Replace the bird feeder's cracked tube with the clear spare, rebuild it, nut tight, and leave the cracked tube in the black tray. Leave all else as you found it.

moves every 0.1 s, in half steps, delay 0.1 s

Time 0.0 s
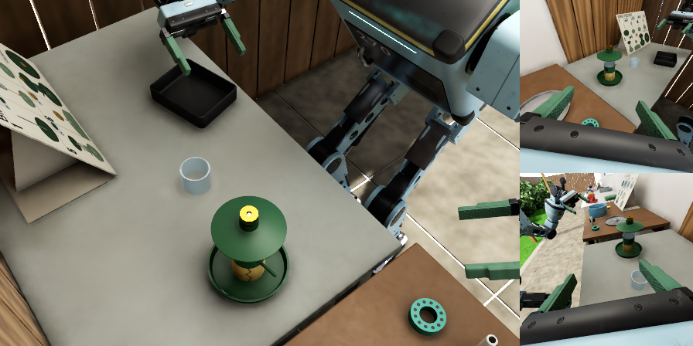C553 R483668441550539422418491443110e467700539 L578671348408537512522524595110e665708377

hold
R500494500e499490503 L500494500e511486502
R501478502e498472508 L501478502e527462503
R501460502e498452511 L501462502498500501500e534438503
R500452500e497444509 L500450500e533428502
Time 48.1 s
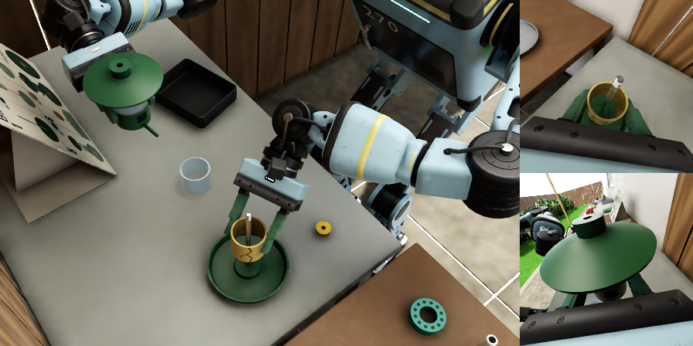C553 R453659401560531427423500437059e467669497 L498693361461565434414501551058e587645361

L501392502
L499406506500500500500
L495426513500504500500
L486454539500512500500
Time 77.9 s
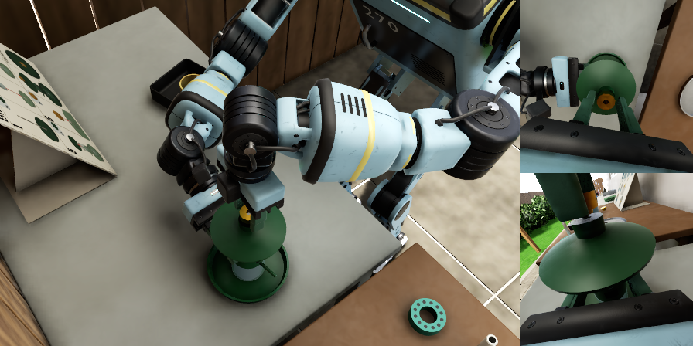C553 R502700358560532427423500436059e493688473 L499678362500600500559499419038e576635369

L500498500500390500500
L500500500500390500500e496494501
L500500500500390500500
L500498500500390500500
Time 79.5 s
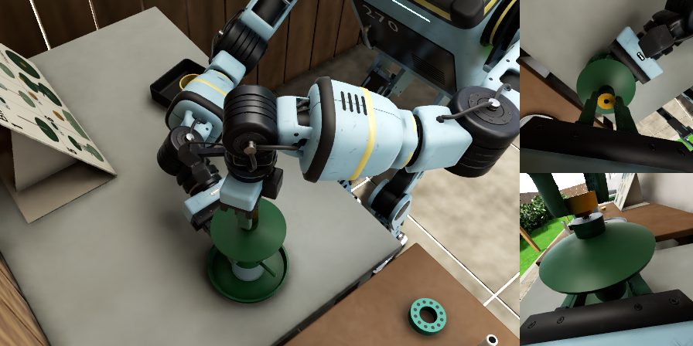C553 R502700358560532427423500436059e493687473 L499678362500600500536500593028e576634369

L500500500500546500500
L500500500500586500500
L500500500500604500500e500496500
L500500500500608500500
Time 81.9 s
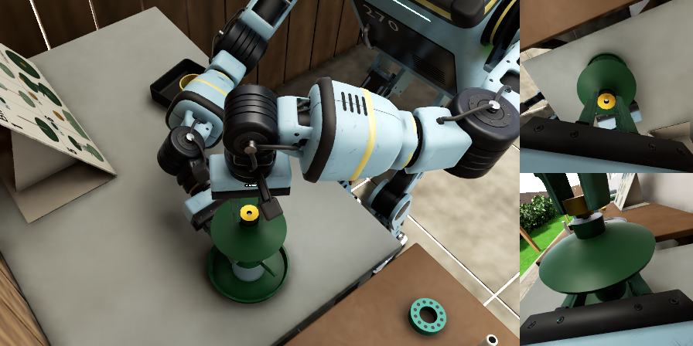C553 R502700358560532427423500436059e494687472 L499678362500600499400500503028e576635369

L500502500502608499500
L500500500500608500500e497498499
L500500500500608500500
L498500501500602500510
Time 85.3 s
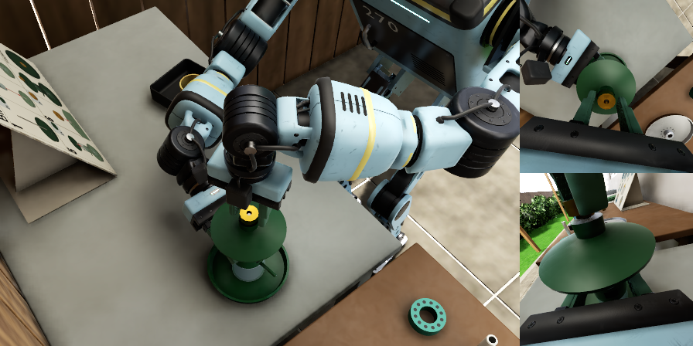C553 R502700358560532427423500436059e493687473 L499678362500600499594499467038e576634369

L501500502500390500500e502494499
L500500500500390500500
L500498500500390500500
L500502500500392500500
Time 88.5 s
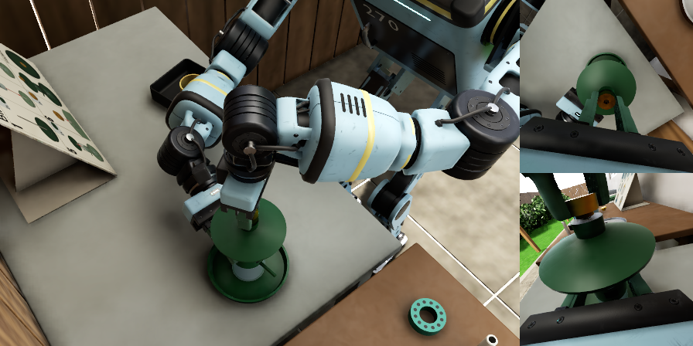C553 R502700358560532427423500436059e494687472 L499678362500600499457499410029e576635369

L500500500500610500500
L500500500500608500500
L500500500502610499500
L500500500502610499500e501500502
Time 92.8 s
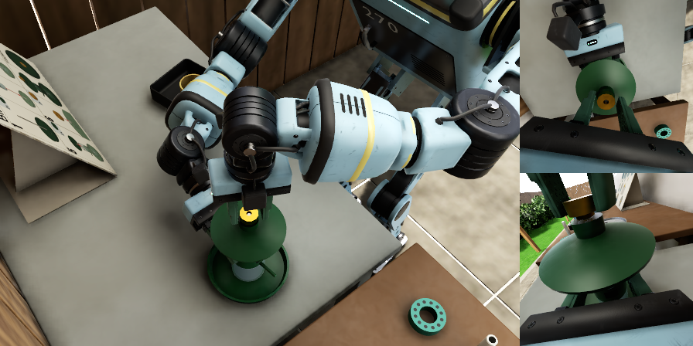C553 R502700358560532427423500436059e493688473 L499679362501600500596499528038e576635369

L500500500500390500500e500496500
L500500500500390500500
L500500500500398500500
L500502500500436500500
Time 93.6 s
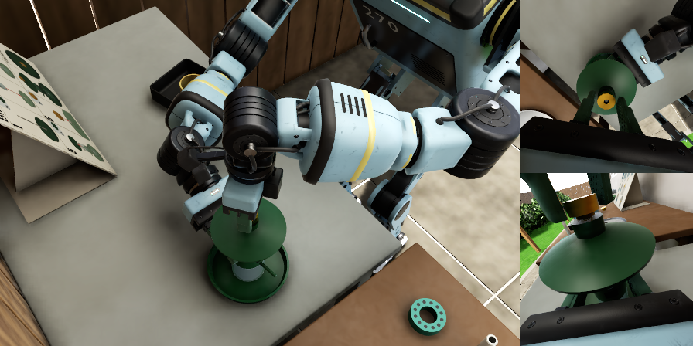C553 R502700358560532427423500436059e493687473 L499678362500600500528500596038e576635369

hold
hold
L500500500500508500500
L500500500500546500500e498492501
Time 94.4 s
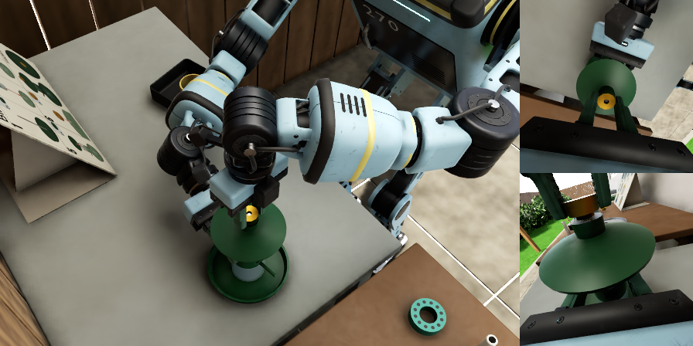C553 R502700358560532427423500436059e494687472 L499678362501600500580500560029e576634369

L500500500500608500500e500500500
L501500502500610500500
L501500502500610500500e502498499
L500500500501610502500
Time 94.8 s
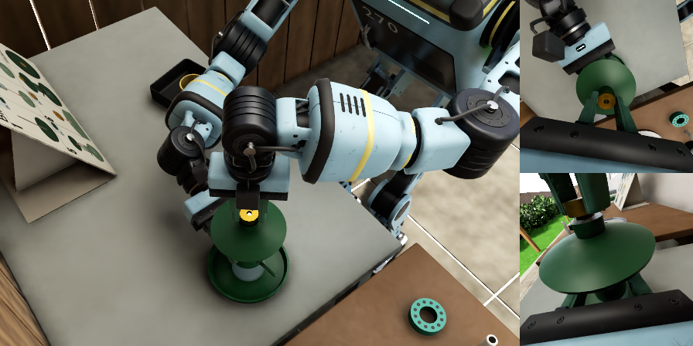C553 R502700358560532427423500436059e493688473 L499679362501600499598499482029e576635369

L500500500500608500500
L500500500500608500500e500498500
L500500500500610500500
L500500500501610502500
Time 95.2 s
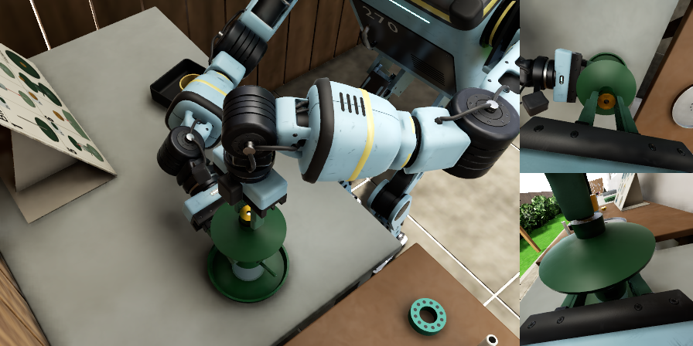C553 R502700358560532427423500436059e493688473 L499679362501600499555499416029e576635369

L502500499503610501500
L500500500502610499500e499498503
L500500500500610500500
L500500500500610500500
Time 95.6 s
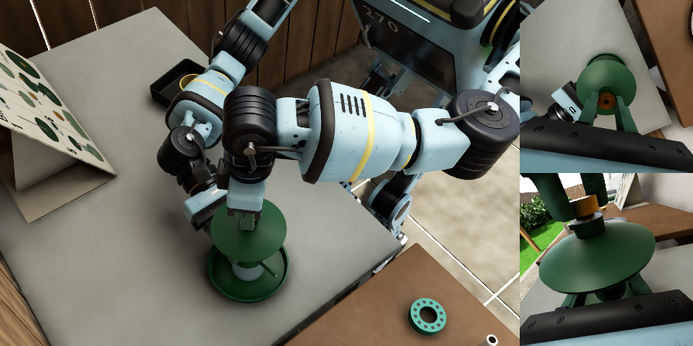C553 R502700358560532427423500436059e493687473 L499679362500600499476499403029e576635369

L503500501500608500500
L500500500502610499500e501496502
L500500500502610499500
L500500500500610500500
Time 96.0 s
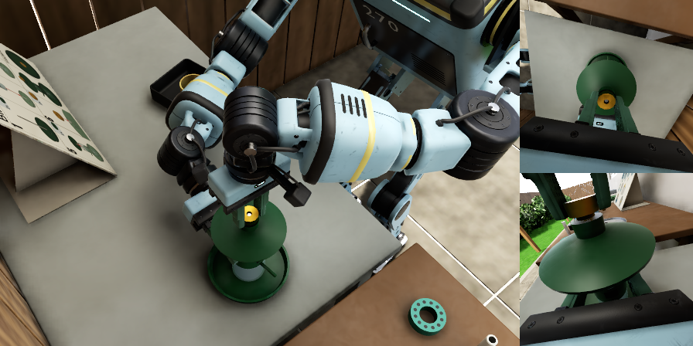C553 R502700358560532427423500436059e494687472 L499679362500600500413500451029e576635369

L500500500500610500500
L500500500500610500500e496496501
L500500500500610500500
L500500500500610500500
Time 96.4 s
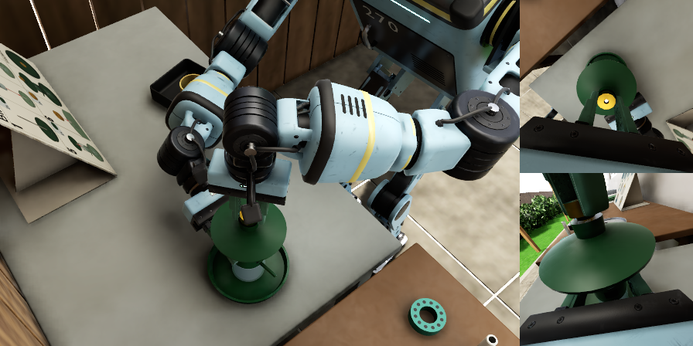C553 R502700358560532427423500436059e493687472 L499679362500600500405500531029e576635369

L500500500500610500500
L500500500500610500500e496496501
L500500500500602500510
L500500500500564500509
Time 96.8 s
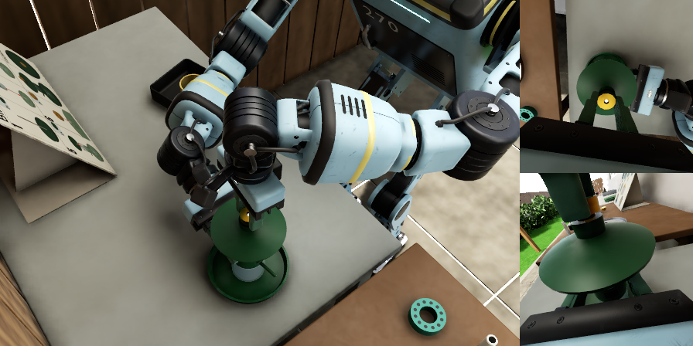C553 R502700358560532427423500436059e493687473 L499679362500600500458501591029e576635369

L500500500500524500500
hold
hold
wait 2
L501500502500454500500
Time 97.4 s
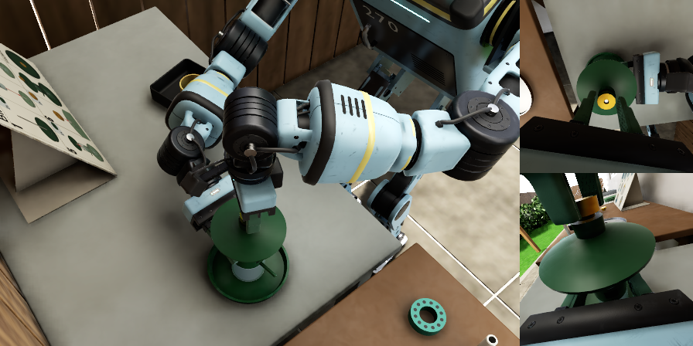C553 R502700358560532427423500436059e493687472 L499679362500600500476501597038e576636369

L500500500500410500500e500494500
L500500500500392500500
L498498501500390500500
L500500500500390500500
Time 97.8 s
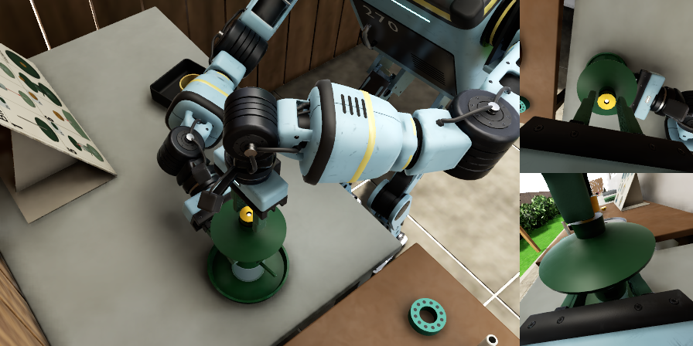C553 R502700358560532427423500436059e493687472 L499679362500600500430500571038e576635369

L500500500499390498500
L500500500500390500500e500494500
L501500502500390500500
L500498500500390500500
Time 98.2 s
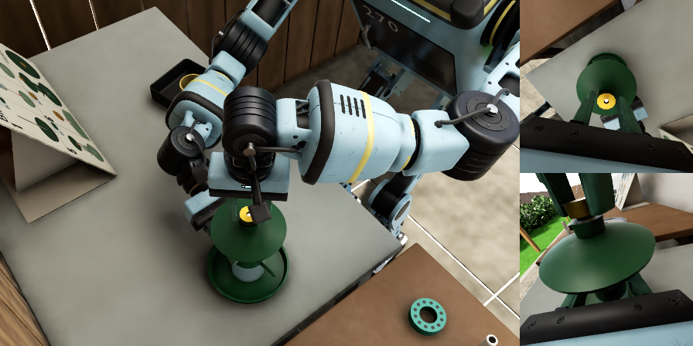C553 R502700358560532427423500436059e493687472 L499679362500600499400500498038e576635369

L500502500500390500500
L500500500500390500500e500494500
L500500500500390500500
L500498500500390500500
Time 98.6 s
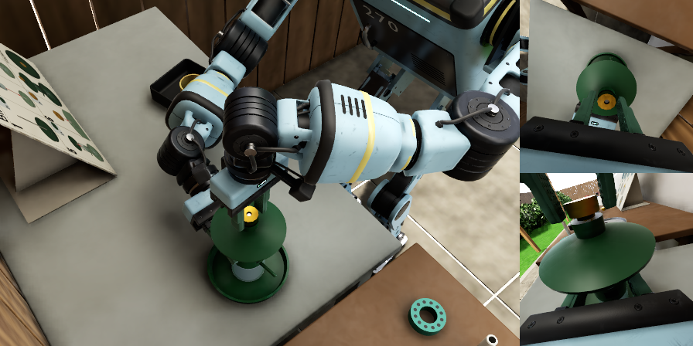C553 R502700358560532427423500436059e494687472 L499679362500600499434500425038e576635369

L501502502502390499500
L500500500500390500500e500496500
L500500500500390500500
L500498500500392500500
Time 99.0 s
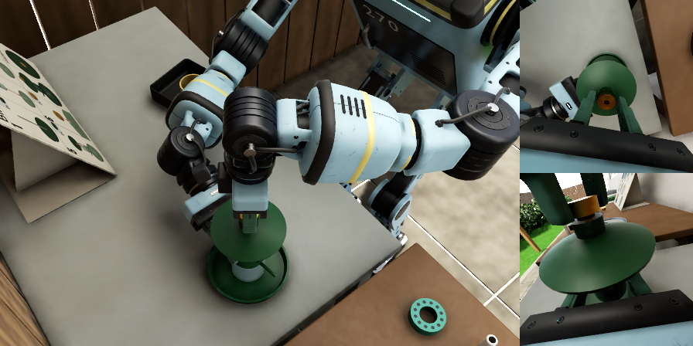C553 R502700358560532427423500436059e494687472 L499679362501600500511500401038e576635369

L500500500500392500500
L500500500500390500500e497496499
L500500500500390500500
L500500500500390500500
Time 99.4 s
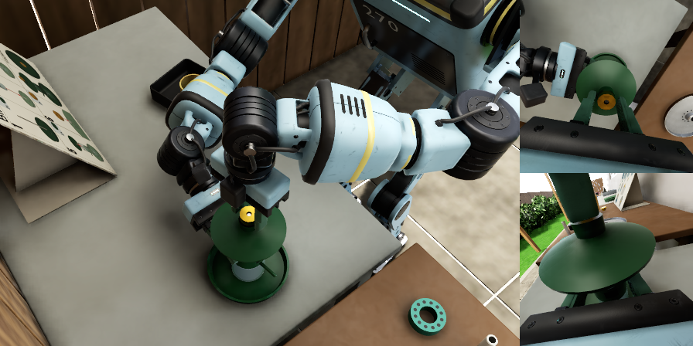C553 R502700358560532427423500436059e493687472 L499679362500600500580499440038e576635369

L500500500500392500500
L500500500500390500500e500494500
L500500500500390500500
L501498502500390500500
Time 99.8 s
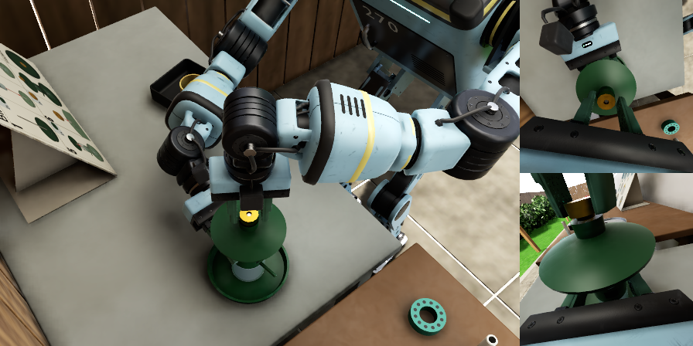C553 R502700358560532427423500436059e493687472 L499679362501600500598500517038e576635369

L501500502500390500500
L500500500500390500500e500494500
L500502500500398500500
L500500500500436500500
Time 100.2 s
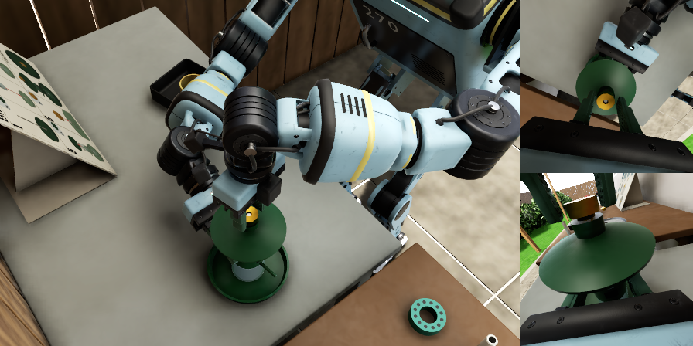C553 R502700358560532427423500436059e494687472 L499679362501600500554500584038e576634369

hold
hold
L498498501500500500462
hold
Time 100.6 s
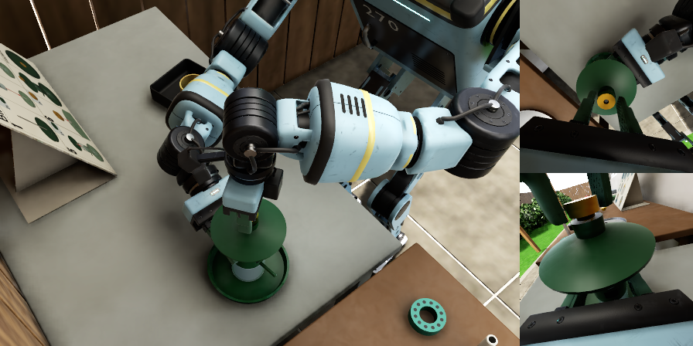C553 R502700358560532427423500436059e494687472 L499679362500600500528500596038e576634369

hold
hold
L501500502500508500500
L501500502500544500500
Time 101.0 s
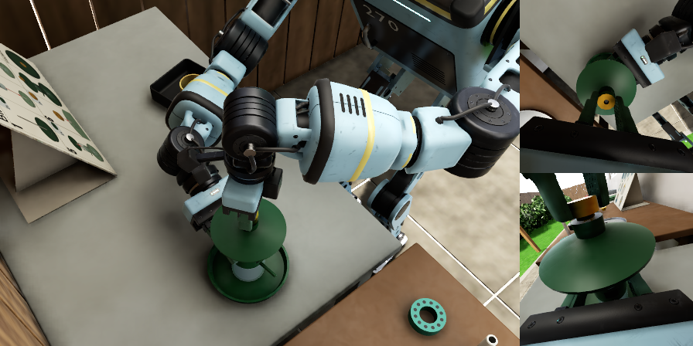C553 R502700358560532427423500436059e494687472 L499679362500600500528500596029e576634369

L500500500500584500500
L502500499500602500500
L502500499500604500500e502498499
L500500500500606500500
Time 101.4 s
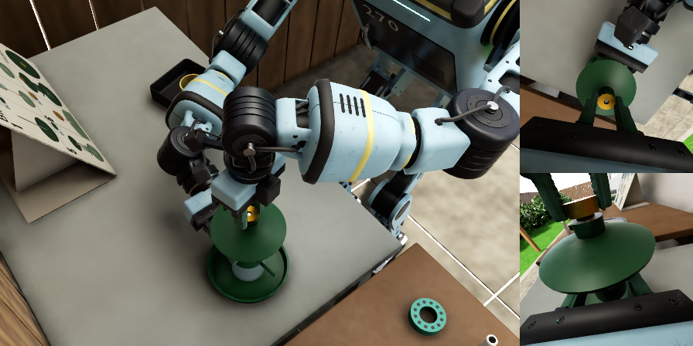C553 R502700358560532427423500436059e494687472 L499679362501600500572500570029e576635369

L500500500500606500500
L500500500500604500500e500500500
L500500500500606500500
L500500500501606502500
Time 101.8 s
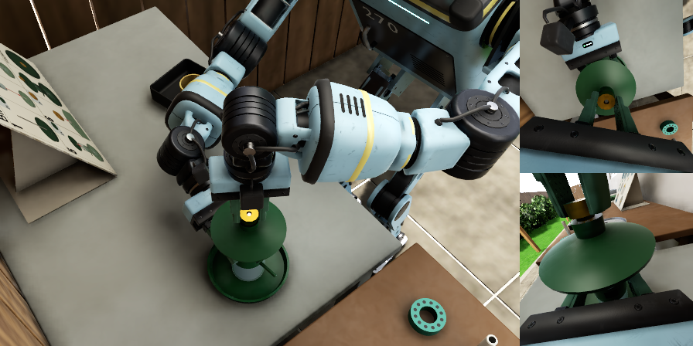C553 R502700358560532427423500436059e493688473 L499679362501600499600499499029e576635369

L500500500501604502500e499498498
L500500500500604500500
L500500500500604500500
L500500500500606500500e500498500
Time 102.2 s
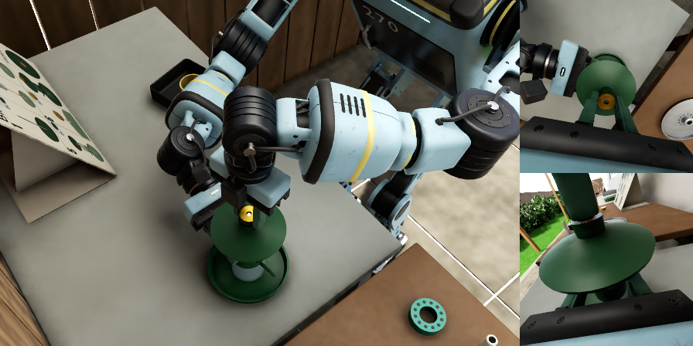C553 R502700358560532427423500436059e493687473 L499679362501600499570499429029e576635369

L500500500500606500500
L500500500500606500500
L500500500500606500500
L500500500500606500500e500498500
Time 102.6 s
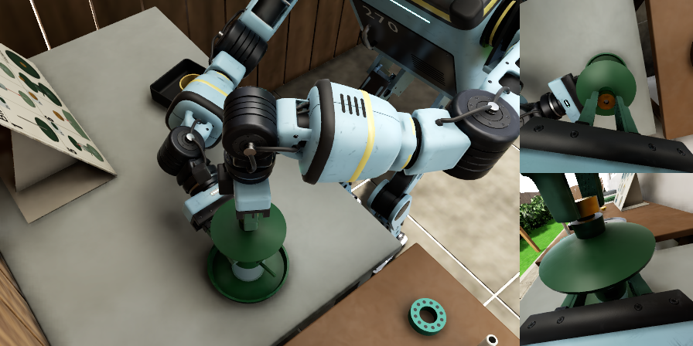C553 R502700358560532427423500436059e493688473 L499679362501600499499499400029e576635369

L500500500500604500500
L500500500500604500500
L500500500500606500500
L500500500502608499500e501498502
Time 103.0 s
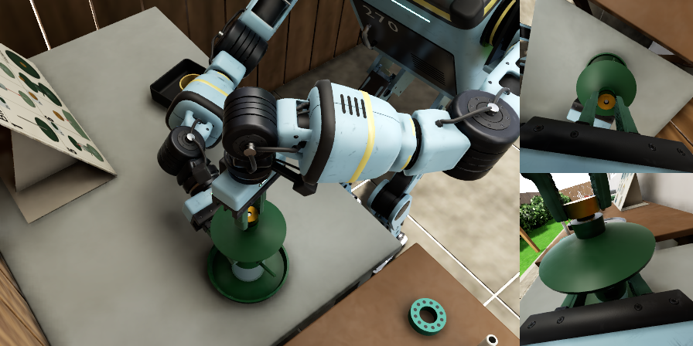C553 R502700358560532427423500437059e493688473 L499679362500600499429500430028e576635369

L501500502500604500500
L501500502500586500500
R500498500500496500500 L500500500500566500500
L501500502500538500500
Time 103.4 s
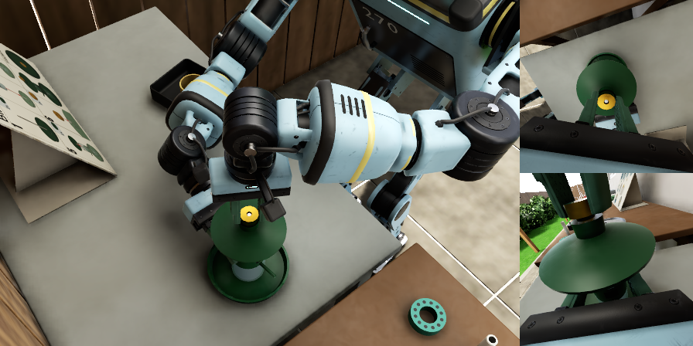C553 R502700358560532426422500437059e493689473 L499679362500600499400500494028e576636369

L501500502
hold
hold
R501498502500500500531 L501500502502504499532
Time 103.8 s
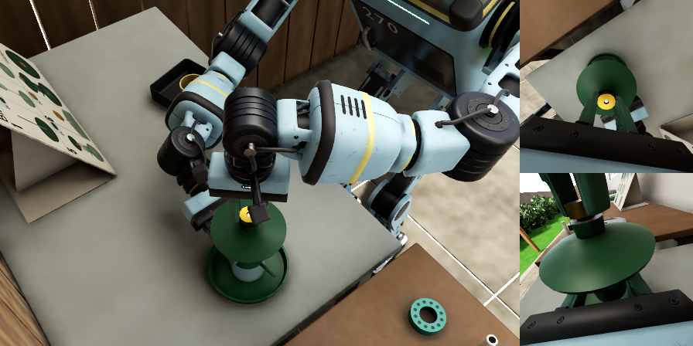C553 R502700358560532427423500437059e493688473 L499679362500600499400500510028e576636369

hold
L501500502500502500500
hold
R500502500
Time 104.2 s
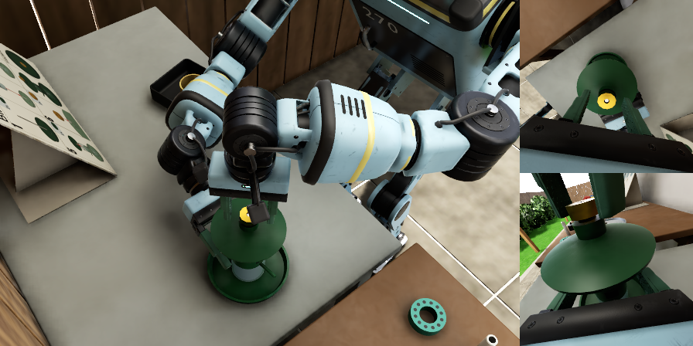C553 R502700358560532426422500437090e493688473 L499679362500600499401500511060e576636369

hold
R495500506 L500492500
R484500519 L500476500
R469500539 L506464505499500503500e509476496
R453496559500498500500 L518458512496500508500
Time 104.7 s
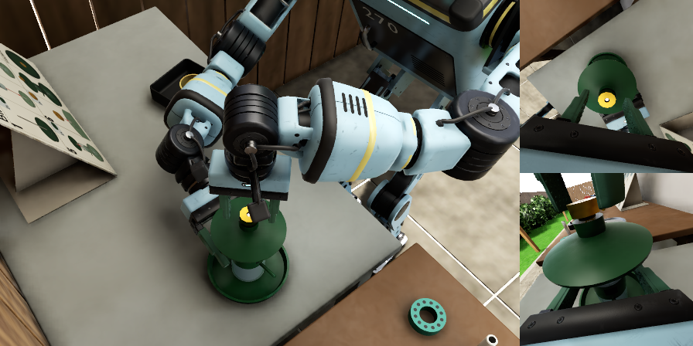C553 R501700360560532427423500437090e492689474 L500677362500600500401500511060e576635369

R445492565 L533458519492500513500
R450488561 L548468527489500515500
R454482554 L556472532486500519500
R461482546 L563472539487500524500
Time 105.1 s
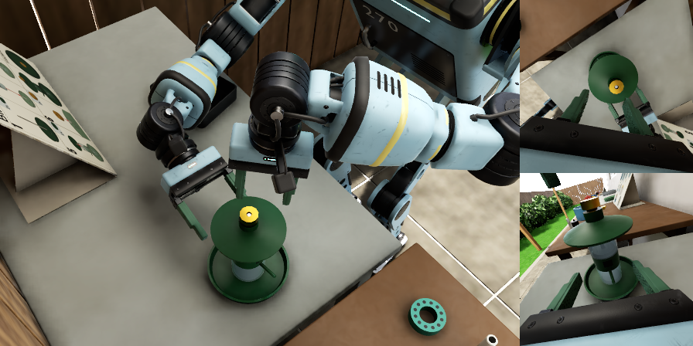C553 R490698373560532427423500436090e485691486 L506669366492599494401493512060e586631362

R469484539 L570468544485498525500e592490468
R480490524 L559472537488498521500e576484479
L543480526491500516500e552490488
L524490513e525498495
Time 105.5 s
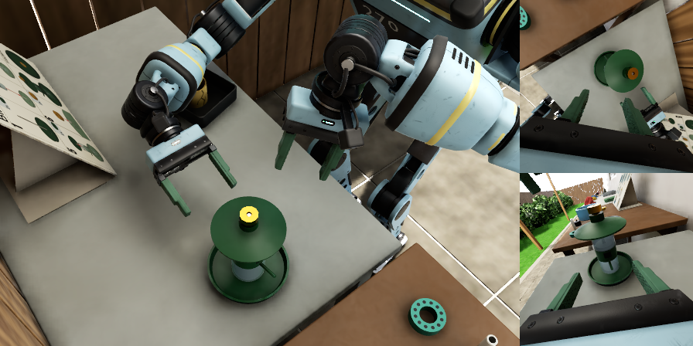C553 R483695382560532427423500436090e481691492 L520662374474595484404476512060e604629355

hold
R500500500 L500500500500500500500
hold
hold
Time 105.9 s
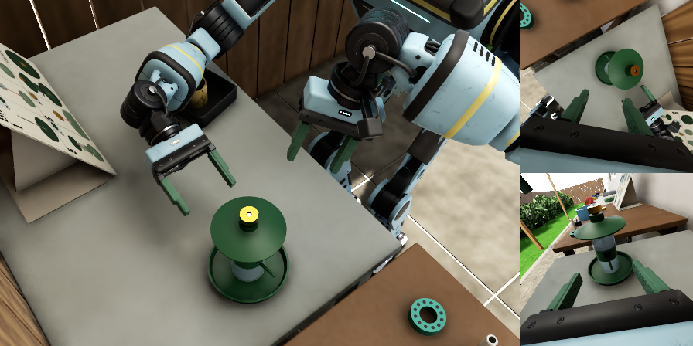C553 R483695381560532427423500436090e481691492 L523661376471594483405473513060e608629354

hold
hold
hold
hold
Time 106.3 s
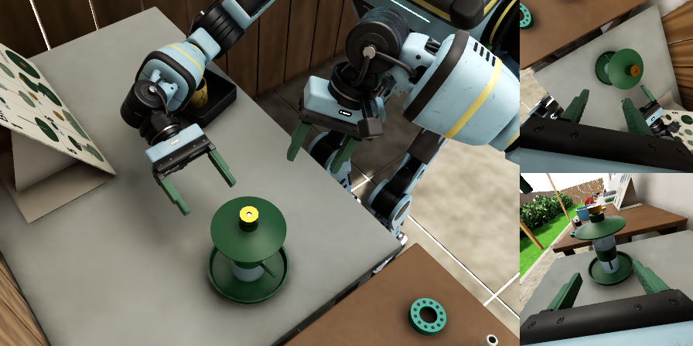C553 R483695382560532427423500436090e481692492 L523661376471594482405473513060e608629354

hold
hold
hold
hold
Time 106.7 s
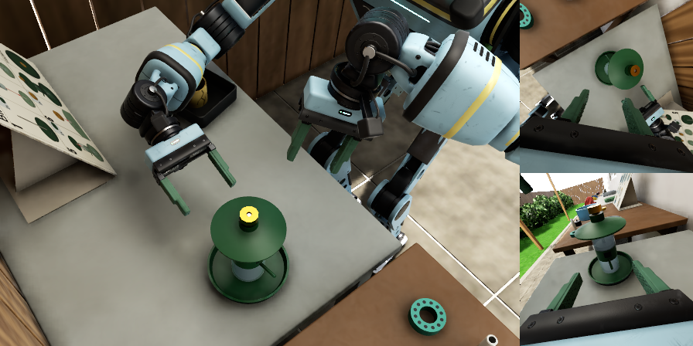C553 R483695382560532427423500436090e481692492 L523661376471594482405473513060e608629354

done
